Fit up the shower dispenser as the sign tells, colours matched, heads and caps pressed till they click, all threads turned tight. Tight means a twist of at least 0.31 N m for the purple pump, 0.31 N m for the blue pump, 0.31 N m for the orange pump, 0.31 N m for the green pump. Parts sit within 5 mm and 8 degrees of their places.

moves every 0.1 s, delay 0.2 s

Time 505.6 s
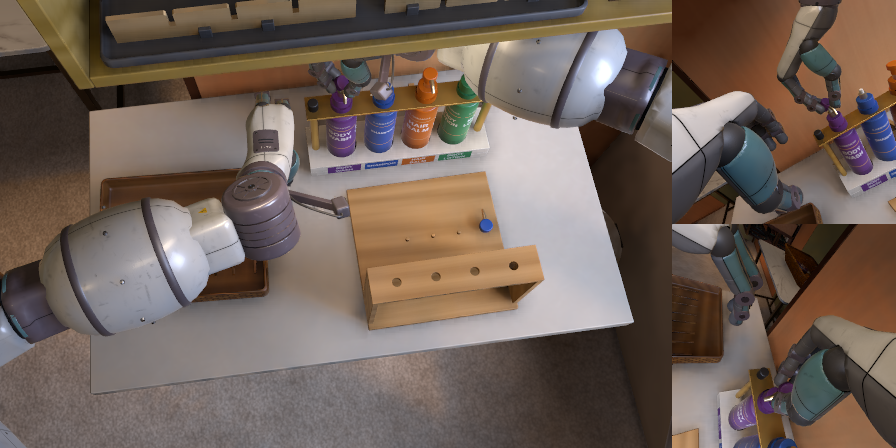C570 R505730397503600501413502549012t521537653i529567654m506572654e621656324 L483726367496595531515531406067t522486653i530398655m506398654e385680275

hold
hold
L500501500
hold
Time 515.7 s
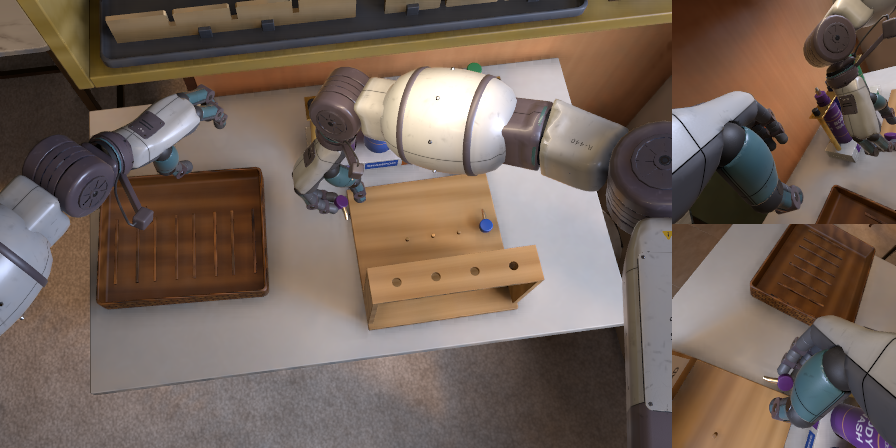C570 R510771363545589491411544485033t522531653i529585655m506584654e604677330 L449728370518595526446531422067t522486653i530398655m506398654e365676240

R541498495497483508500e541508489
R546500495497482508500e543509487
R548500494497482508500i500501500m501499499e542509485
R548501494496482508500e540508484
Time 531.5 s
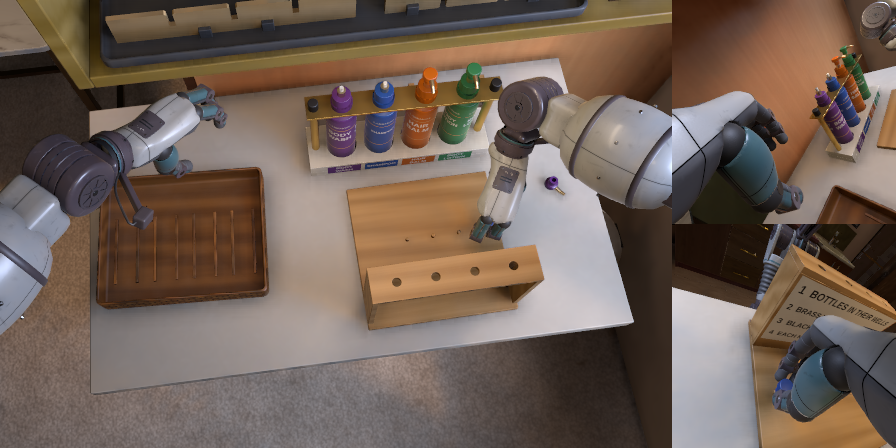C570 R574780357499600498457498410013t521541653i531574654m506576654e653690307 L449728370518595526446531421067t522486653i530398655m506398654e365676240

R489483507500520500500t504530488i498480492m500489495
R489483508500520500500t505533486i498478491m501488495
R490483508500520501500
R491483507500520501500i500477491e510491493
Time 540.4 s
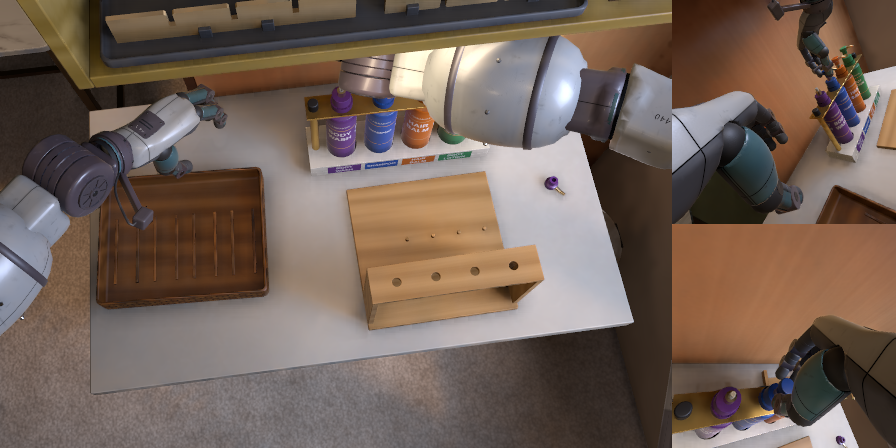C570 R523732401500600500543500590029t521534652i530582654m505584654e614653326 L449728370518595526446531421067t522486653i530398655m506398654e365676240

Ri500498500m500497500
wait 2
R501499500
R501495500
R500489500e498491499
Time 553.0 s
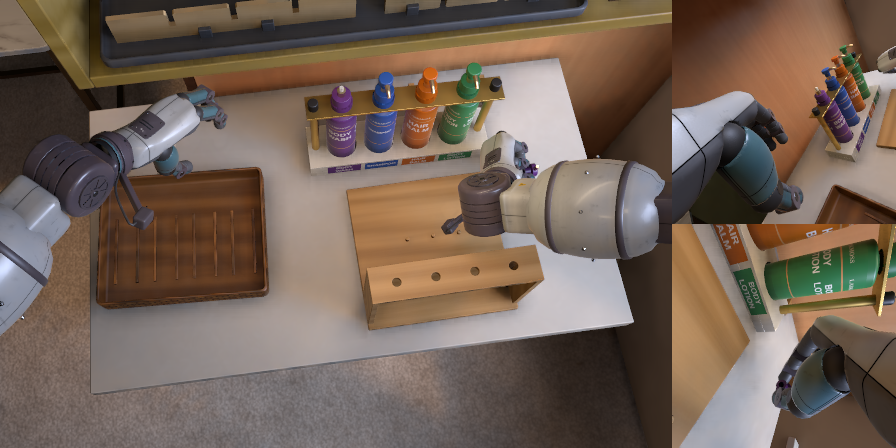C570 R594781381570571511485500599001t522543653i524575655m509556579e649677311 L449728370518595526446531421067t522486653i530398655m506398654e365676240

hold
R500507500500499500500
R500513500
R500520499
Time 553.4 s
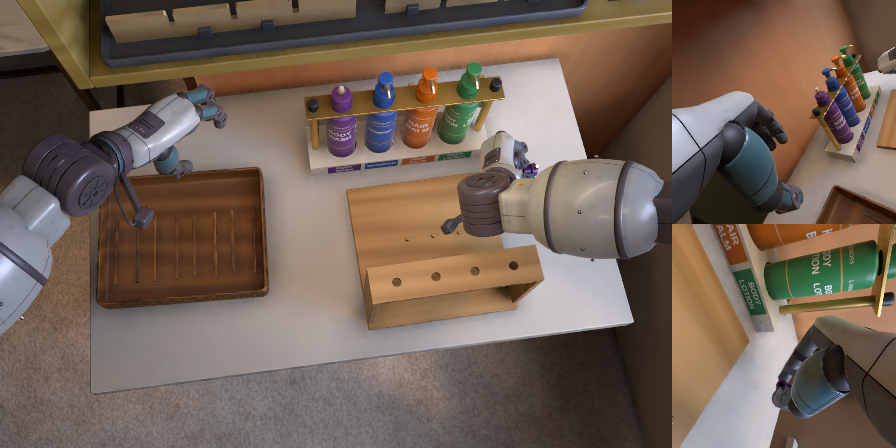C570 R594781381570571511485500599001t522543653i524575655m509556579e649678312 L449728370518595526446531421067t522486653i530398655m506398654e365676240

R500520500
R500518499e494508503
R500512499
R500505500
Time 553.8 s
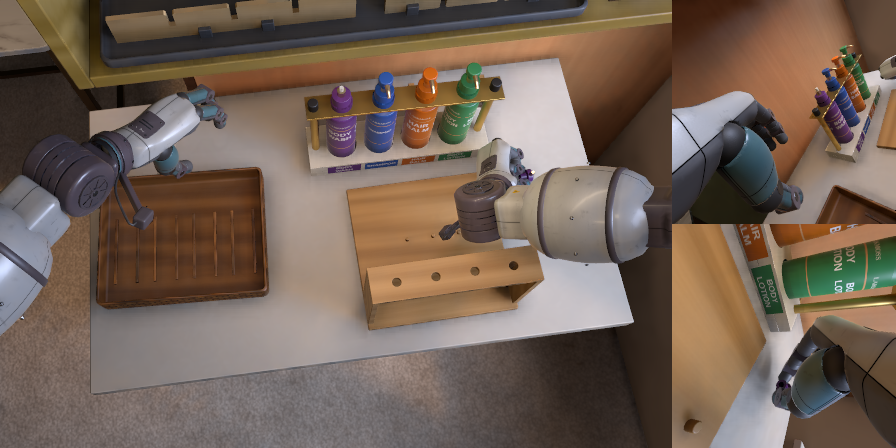C570 R594789381570571511485500599001t522543653i524575655m509556579e648682312 L449728370518595526446531421067t522486653i530398655m506398654e365676240

hold
hold
hold
hold
Rt500506499i501495499
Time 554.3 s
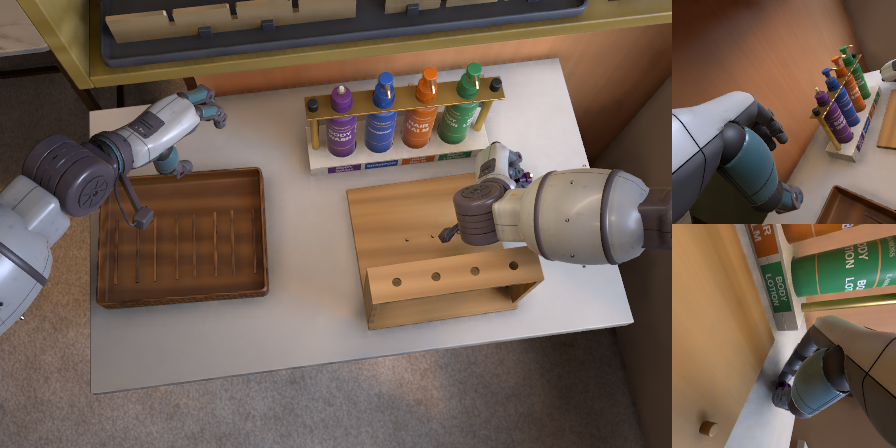C570 R594791381570571511485500599001t522543653i524575655m509556579e647683313 L449728370518595526446531421067t522486653i530398655m506398654e365676240

Rt500502500i500498500
Rt500499500i500500499
Ri500500499
Ri500501500
Rt501499499i500501500
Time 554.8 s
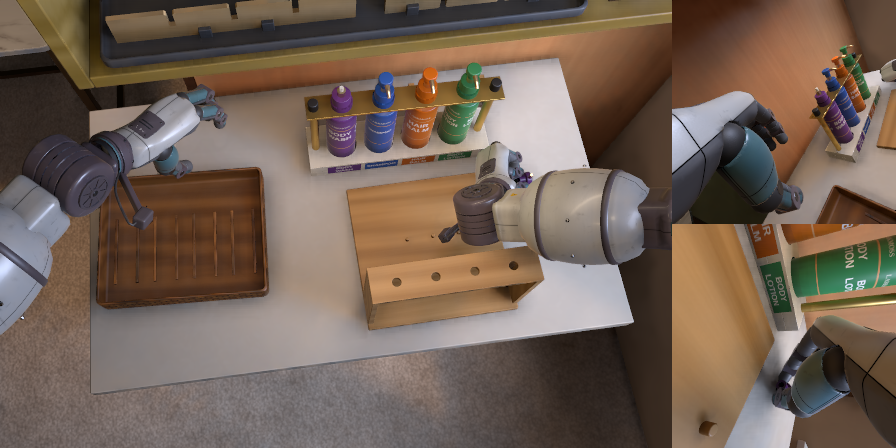C570 R594791381570571511484500599002t522542654i524575655m509556579e647683313 L449728370518595526446531421067t522486653i530398655m506398654e365676240

Rt500497500i499503500
Rt500491500i499507500m500499503
Rt500489500i499510500m500497505
Rt500490500i499509500m500499509
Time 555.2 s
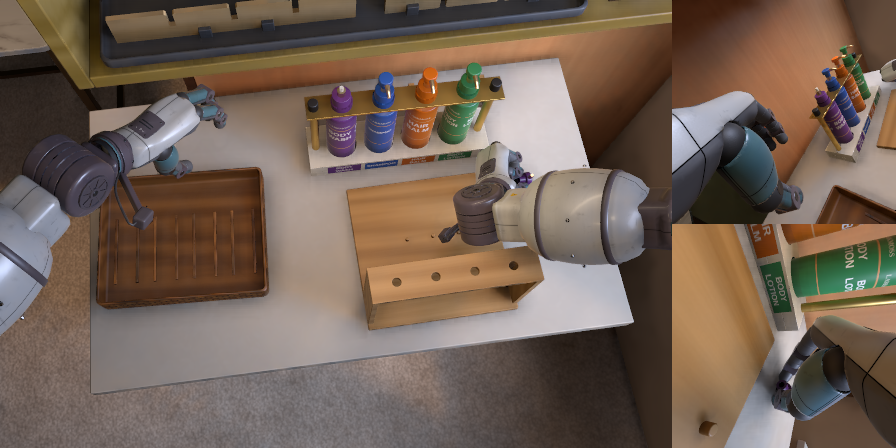C570 R594791381570571511484500599005t522541653i524577655m509556579e647683313 L449728370518595526446531421067t522486653i530398655m506398654e365676240

Ri499504500m500500506
Rm500501507
Rm500501504
Rm500500503
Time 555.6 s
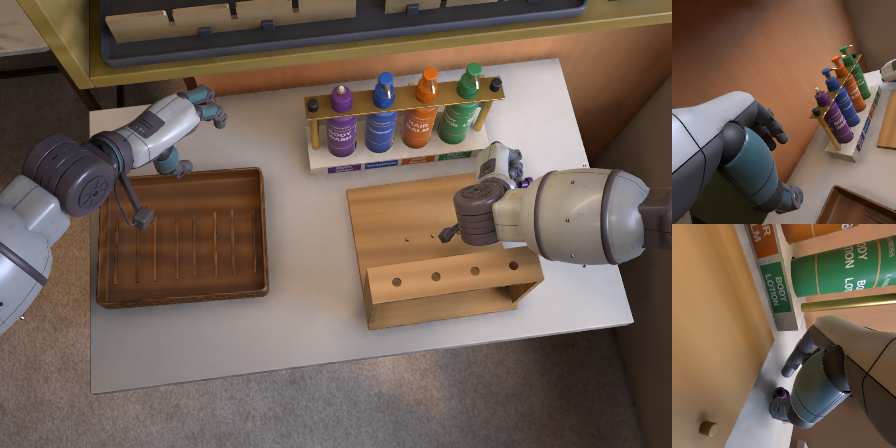C570 R594791381570571511484500599021t522529653i522588655m509554588e647683313 L449728370518595526446531421067t522486653i530398655m506398654e365676240

Rm500500502
hold
R499499500
R495495499
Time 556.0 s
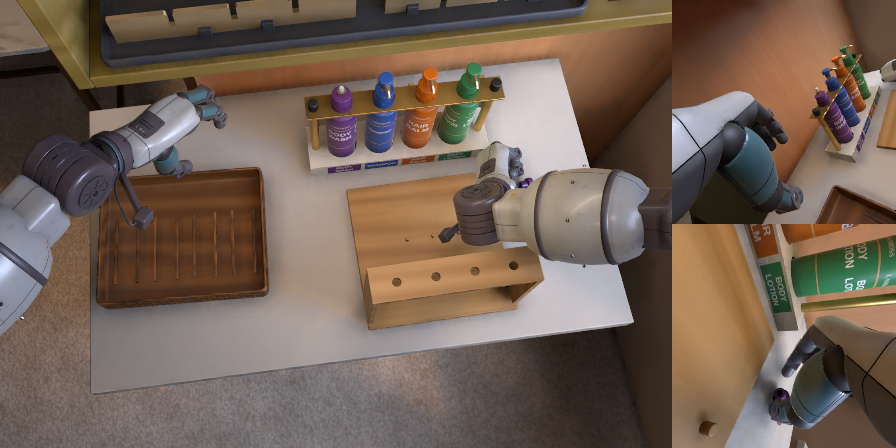C570 R594791381570571511484500599022t522528653i522587655m509554592e647683313 L449728370518595526446531421067t522486653i530398655m506398654e365676240

R490490499
R487482498
R488476498e498487502
R493474499498501505500e509485495
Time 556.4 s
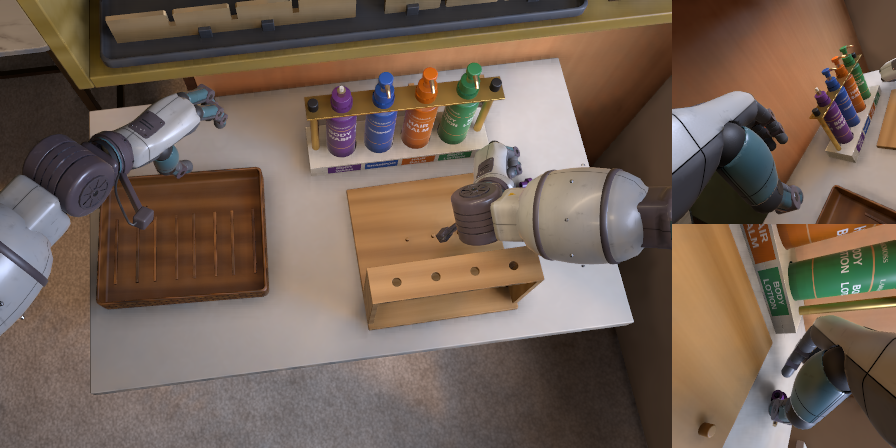C570 R592789380570571511484500599022t522528653i522587655m509554592e646682313 L449728370518595526446531421067t522486653i530398655m506398654e365676240

R498477500497502511500e521487487
R505486501496503517500e530491480
R508494501495503519500e531494478
R509498501495502519500
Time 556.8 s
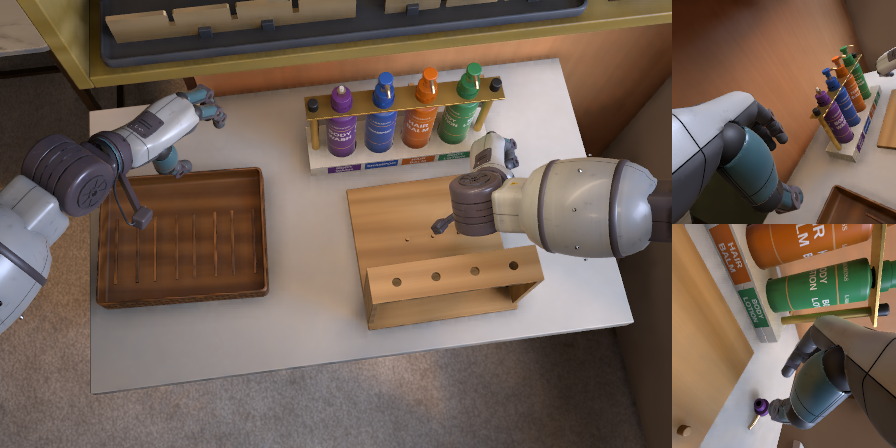C570 R588779380565576509485500599022t522528653i522587655m509554592e649677311 L449728370518595526446531421067t522486653i530398655m506398654e365676240

R508498502495502519500
R509499502495503519500
R509499502495503520500
R510501501496503520500e525501475
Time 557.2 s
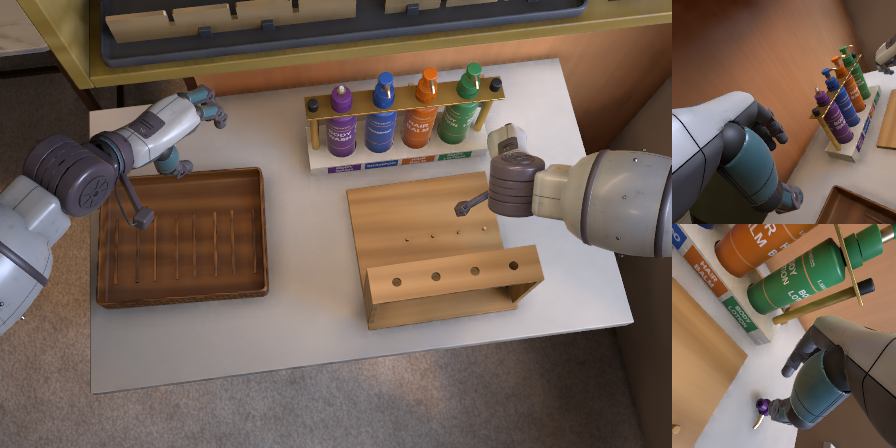C570 R590778380544590502488504599022t522528653i522587655m509554592e661676303 L449728370518595526446531421067t522486653i530398655m506398654e365676240

R511501501496502520500e523500476
R512502501496502519500
R512503500495503519500
R513503501495503520500
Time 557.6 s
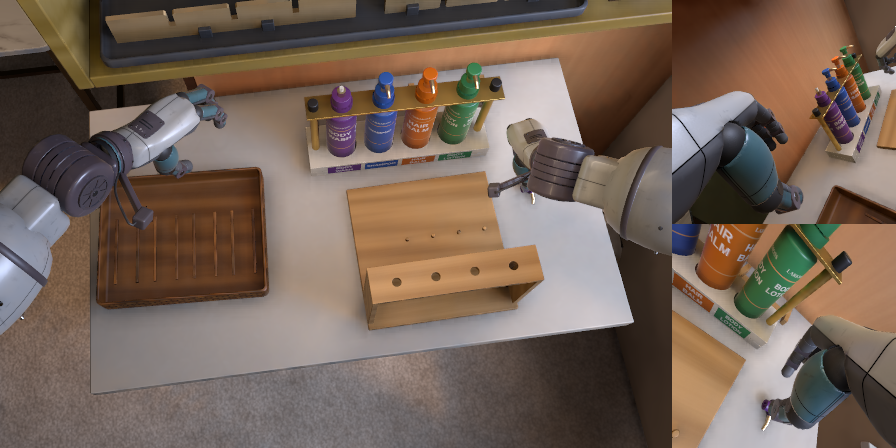C570 R593778380518598495491507599022t522528653i522587655m509554592e671676293 L449728370518595526446531422067t522486653i530398655m506398654e365676240

R515505501495503520500
R516506500495503520500
R515506500496502519500
R514506500496502519500e510504485
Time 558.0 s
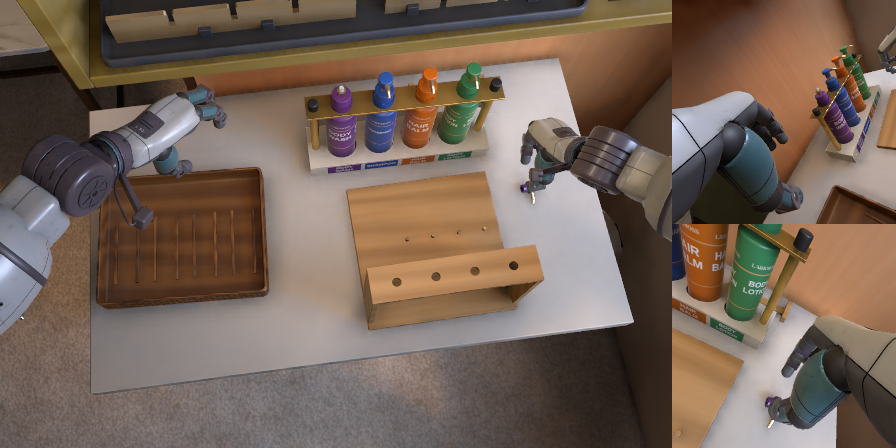C570 R597780380488598487492512599022t522528653i522587655m509554592e680679282 L449728370518595526446531421067t522486653i530398655m506398654e365676240

R514506500495503520500e509505486
R514506500495503520500e508509487
R515508499495503519500e507515487
R514507499496503519500e506518487
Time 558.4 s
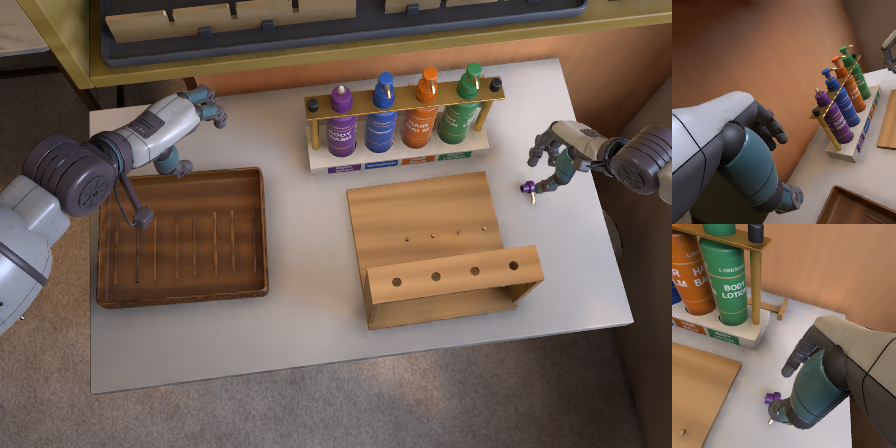C570 R601781380465592482492516598022t522528653i522587655m509554592e682680278 L449728370518595526446531422067t522486653i530398655m506398654e365676240

R513506498496503520500e505521488
R512508498495503519500
R511506499496502518500
R508503499497502514500
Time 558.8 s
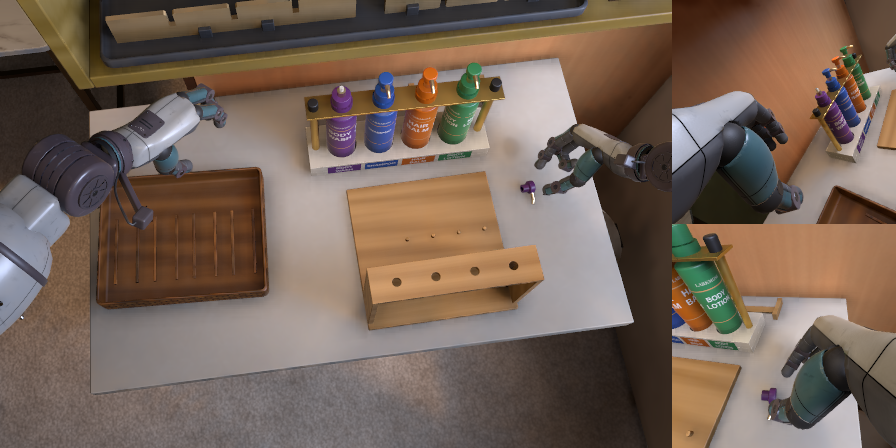C570 R606784380442578479491520598022t522528653i522587655m509554592e685687273 L449728370518595526446531421067t522486653i530398655m506398654e365676240

R505503498498501510500
R501501499499501505500
R500501500
hold
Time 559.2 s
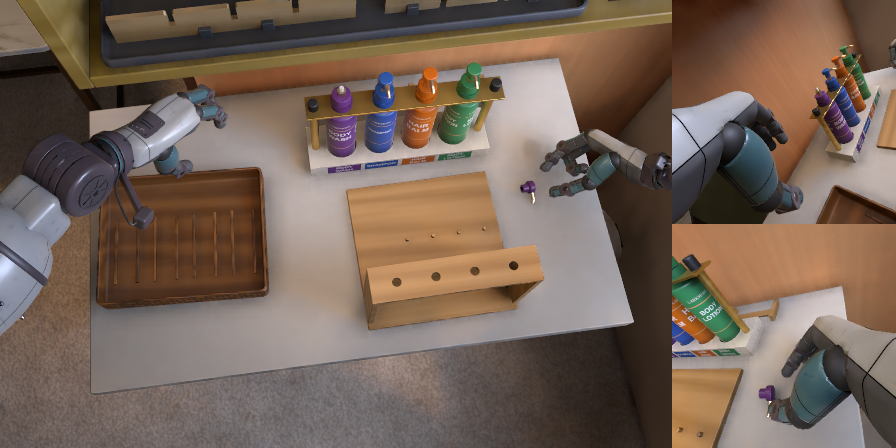C570 R609785379427564477489522597022t522528653i522587655m509554592e685695270 L449728370518595526446531421067t522486653i530398655m506398654e365676240

hold
hold
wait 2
R498501500500498501500t500501500
R496503501500495501500t500505499i501495499
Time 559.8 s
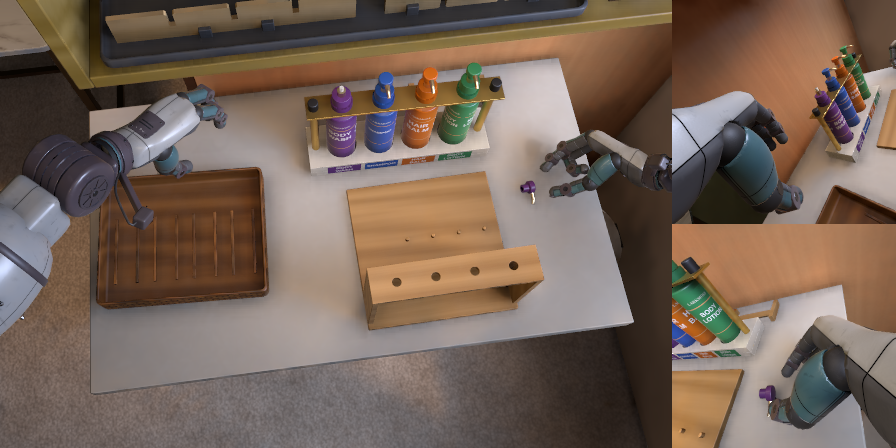C570 R609785379426563477489522597022t522528653i522587655m509554592e685695270 L449728370518595526446531421067t522486653i530398655m506398654e365676240

R492506503500492502500t499502500i500499500
R489509504499489502500t500503500i500498500
R486511501499490502500t501508499i501493499m500500498e486519514
R486511499500494502500t500501500i500499500m500500501
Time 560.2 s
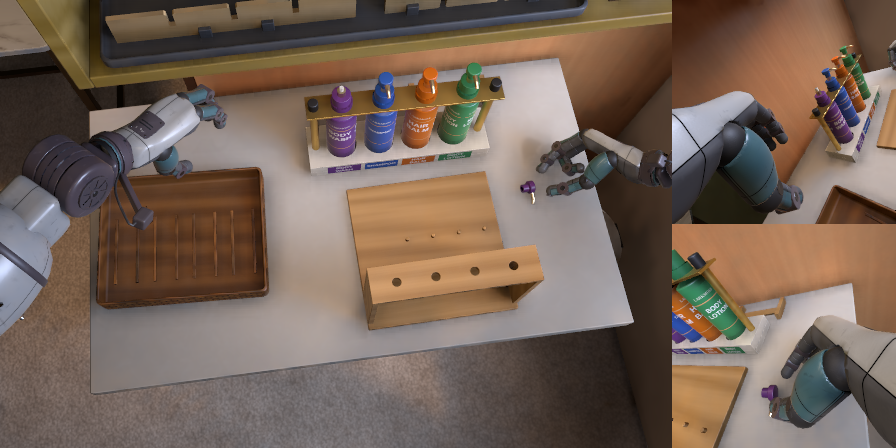C570 R606787380427561470479522595018t521531653i523585655m509554592e682699274 L449728370517595526446531421067t522486653i530398655m506398654e365676240

R489510496500497501500t500498500
R492507496
R495503498
hold
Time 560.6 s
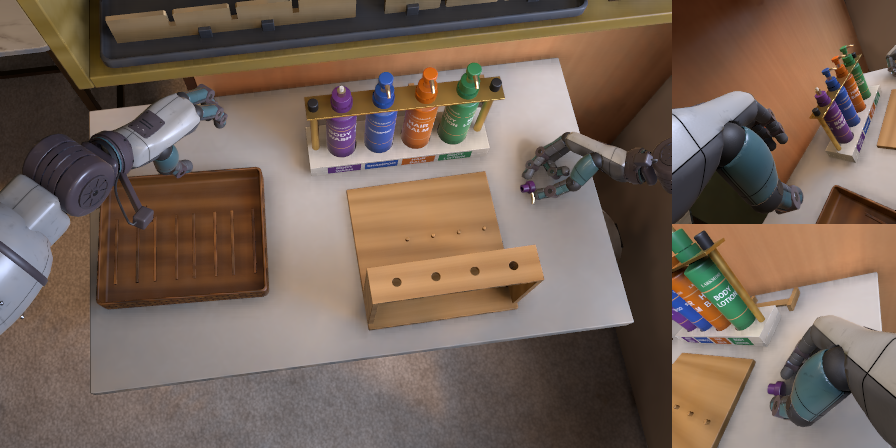C570 R602790379428560465473522594015t522533653i523583654m509554593e679704276 L449728370518595526446531421067t522486653i530398655m506398654e365676240

Rt500499500i500503501
Ri499503501
Ri499504501
Rt500503500i499500500
R499501499t500505500i500497500
hold
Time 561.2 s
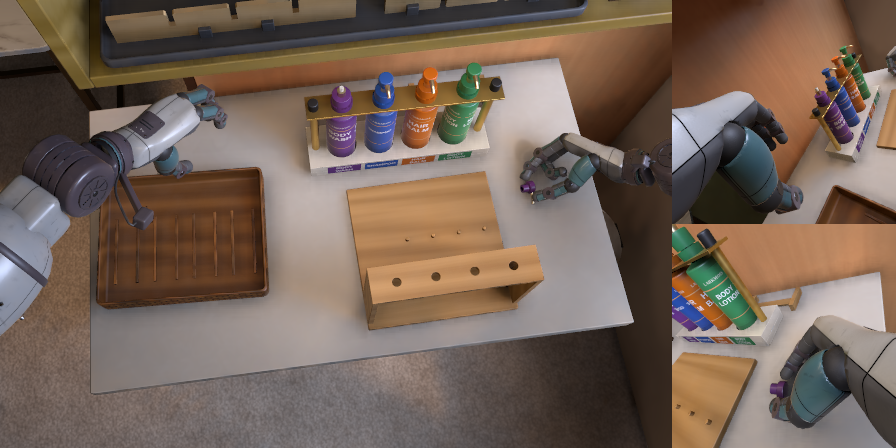C570 R601790379428560465473522594016t521531653i523582654m509554593e679704276 L449728370518595526446531421067t522486653i530398655m506398654e365676240

R500500500t500504500i500497500
Rt500504500i500497500
Ri500497500
R500500500t499500500i500501500
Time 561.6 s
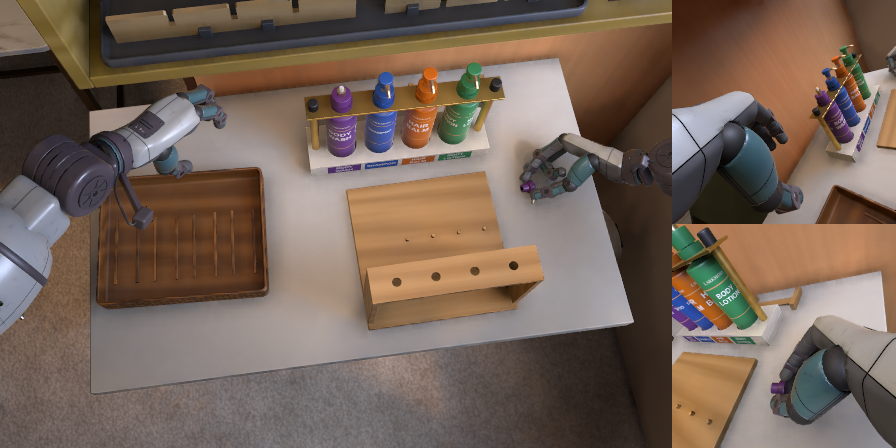C570 R601790379428560465473522594009t522537653i523579655m509554593e679704276 L449728370518595526446531421067t522486653i530398655m506398654e365676240

R500499500t500505499i501495499m500500498
R500493500t501510497i502490497m500499496
R500485500t501514496i502486496
R500476500501500498500m500500496
R499474499501500495500t502514496i502486496m500500496
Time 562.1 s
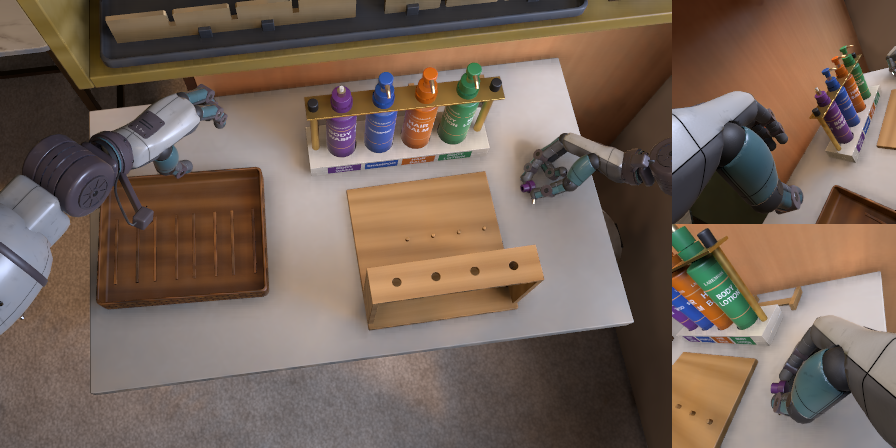C570 R601789379428560465473522594006t522538653i524578654m509553590e680703276 L449728370518595526446531421067t522486653i530398655m506398654e365676240

R499480499503500489500m500500496
R498490499504500484500t502515496i502485496m500500496
R497496500505500480500m500500496e503473504
R497498500505500480500m500500496e501473506
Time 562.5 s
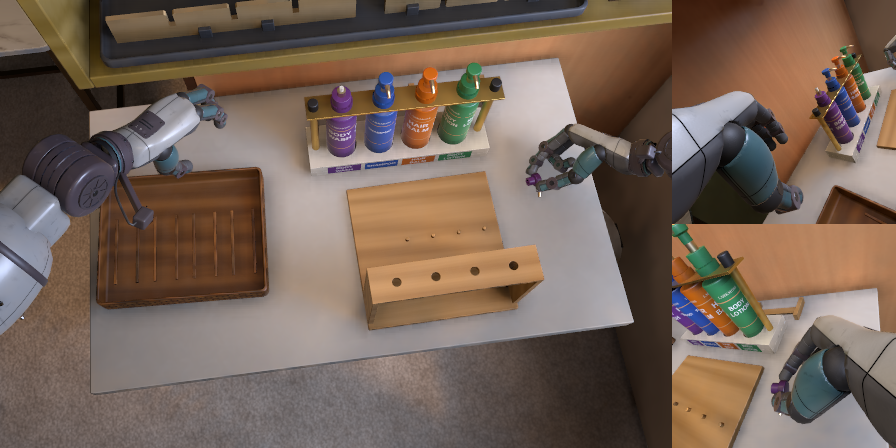C570 R601781378435568467475522594006t521539653i524577654m509553585e683695274 L449728370518595526446531421067t522486653i530398655m506398654e365676240

R496497500505500480500m500500497
R496498498505500480500
R496498499505500480500m500501498
R496500499505500479500
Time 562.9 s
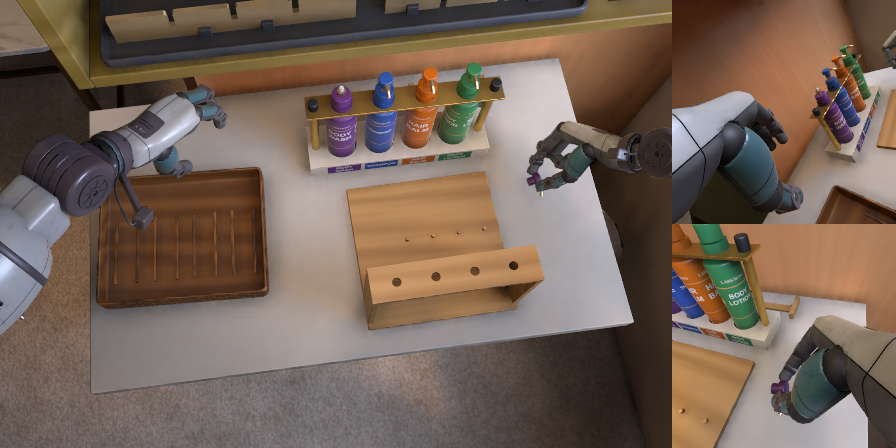C570 R600781378453583471481522596006t521539653i524577655m509554581e683687276 L449728370518595526446531421067t522486653i530398655m506398654e365676240

R495501500505500479500
R494501499505500479500m500502499
R494502499505500480500
R493502499506500480500e487495518
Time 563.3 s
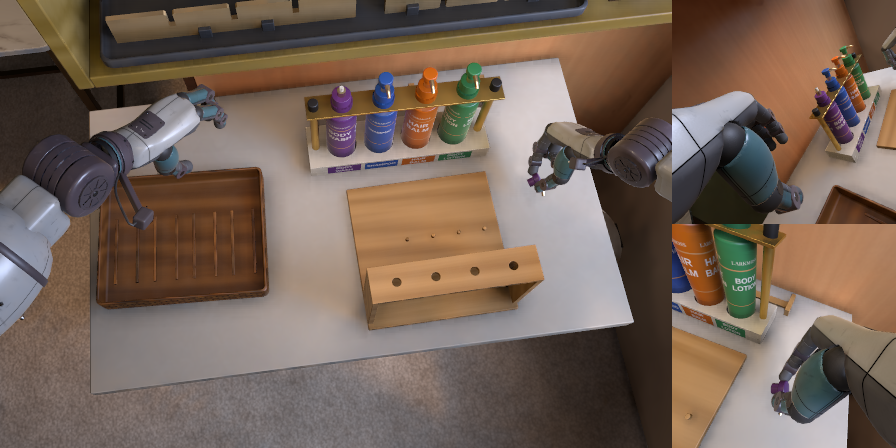C570 R600781378478595478487520597006t521539653i524577655m509554579e681682280 L449728370518595526446531421067t522486653i530398655m506398654e365676240

R493504498505500480500
R492503498505499479500
R492504498505500479500
R492504499505500480500
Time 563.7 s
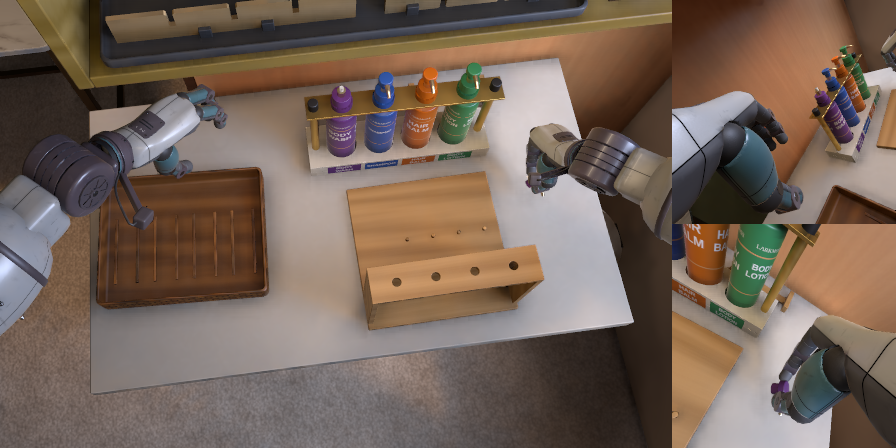C570 R598782378508599486492515599007t521539653i524577655m509556578e675680288 L449728370518595526446531421067t522486653i530398655m506398654e365676240

R493505498505500480500
R493506498505500479500e473501527
R493506498505500479500e469501529
R494505499504500479500
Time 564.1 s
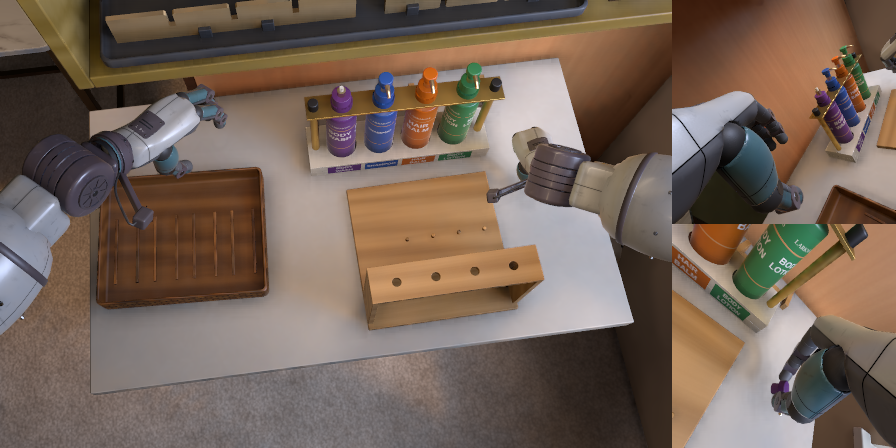C570 R597783377534594493495509600007t521539653i524577655m509556578e666681298 L449728370517595526446531421067t522486653i530398655m506398654e365676240

R495506498504500480500
R495506498504500481500
R496505498503500485500
R497503498502500490500
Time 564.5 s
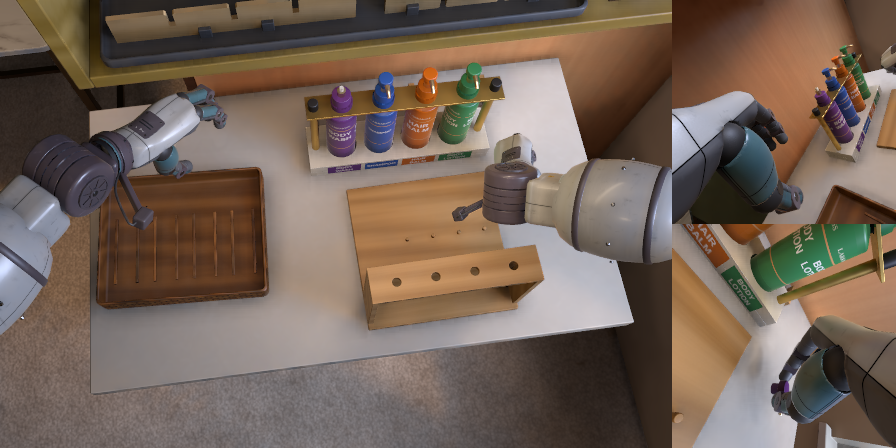C570 R596784377558581500497503600007t521539653i524577655m509556578e655683307 L449728370518595526446531421067t522486653i530398655m506398654e365676240

R499501499501500495500
R500501499500500497500
hold
hold
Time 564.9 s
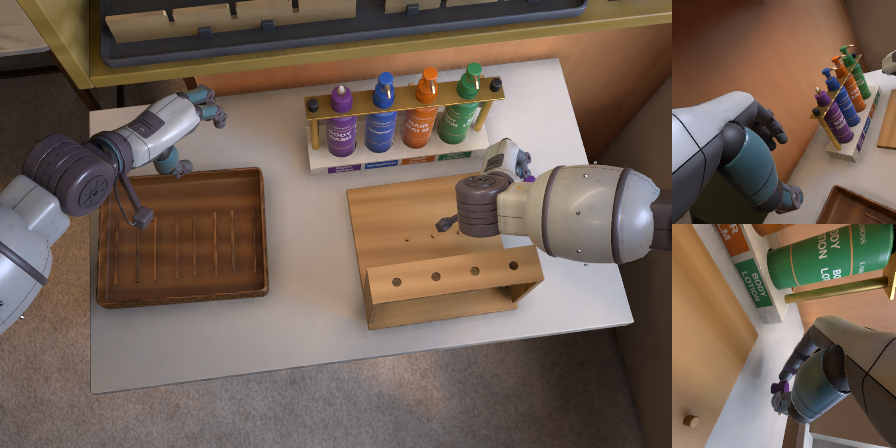C570 R595785377568574502497500600007t521539653i524577655m509556578e650684310 L449728370518595526446531421067t522486653i530398655m506398654e365676240

Rt503515496
hold
hold
R500503500
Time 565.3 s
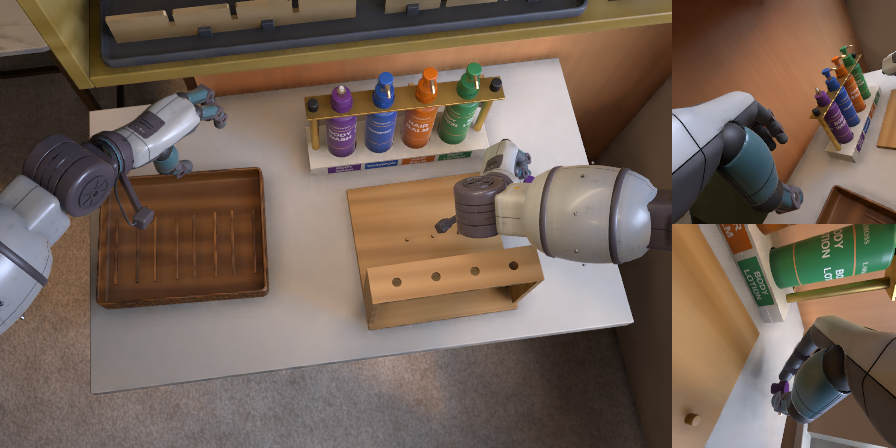C570 R595785377569573502497500600007t521539653i524577655m509556578e650684311 L449728370518595526446531421067t522486653i530398655m506398654e365676240

R500506500e497500502
R500509500
R500508500
R500508500
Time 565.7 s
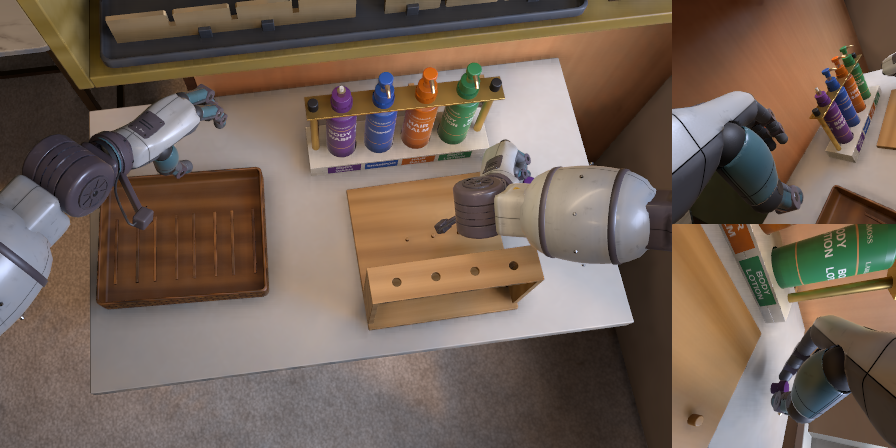C570 R595787377569573502497500600007t522539653i524577655m509556578e649685311 L449728370518595526446531421067t522486653i530398655m506398654e365676240

R500507500
R500505500
hold
hold
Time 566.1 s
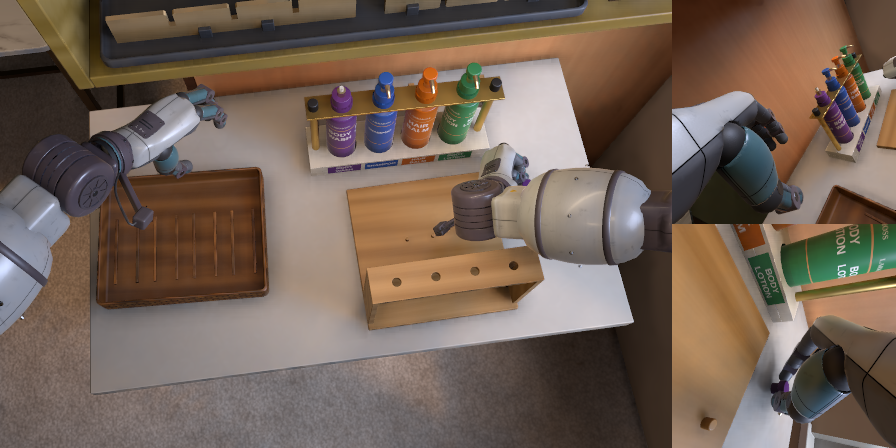C570 R595790377569573502497501600007t522539653i524577655m509556578e648686311 L449728370518595526446531421067t522486653i530398655m506398654e365676240

hold
Rt501508498i501493498
Rt501500500i500499500
R500500500t500499500i500501500
hold
Rt500499500i500501500
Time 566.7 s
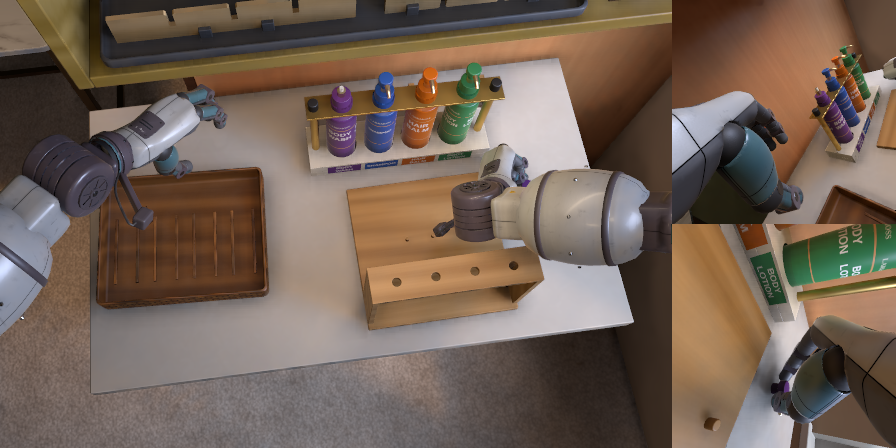C570 R595790377569573502497500600009t522538653i523578655m509556579e648686311 L449728370518595526446531421067t522486653i530398655m506398654e365676240

Ri500501500
Rt500495500i499505500m500500501
Rt500491500i499508500m500501504
Rt500493500m500500507
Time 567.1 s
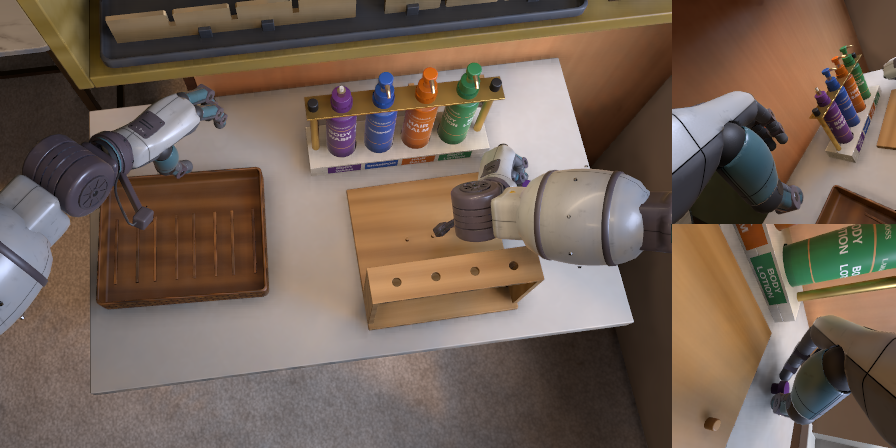C570 R595790377569573502497500600012t522535653i523581655m509556579e648686311 L449728370518595526446531421067t522486653i530398655m506398654e365676240

Rm500500507
Rm500500507
Rm500499503
Rm499500503
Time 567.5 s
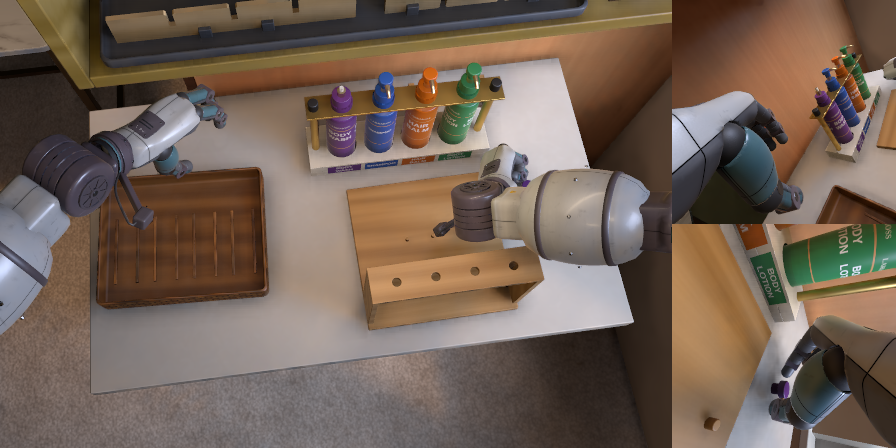C570 R595790377569573502497500600023t521529653i522587655m509556587e648686311 L449728370518595526446531421067t522486653i530398655m506398654e365676240

hold
Rm500500502
hold
R498497500m500499502
R493493500
R488485501
R486477500m500499501e496489504
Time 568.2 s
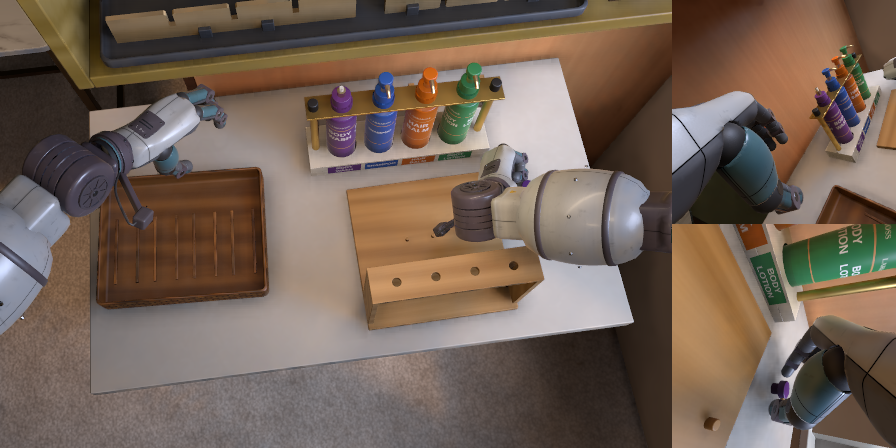C570 R595790377569573502497501600022t521528653i522588655m509555591e648686311 L449728370518595526446531421067t522486653i530398655m506398654e365676240

R489474500e497486503
R493477500m500500501e499487502
R496484500
R498493500
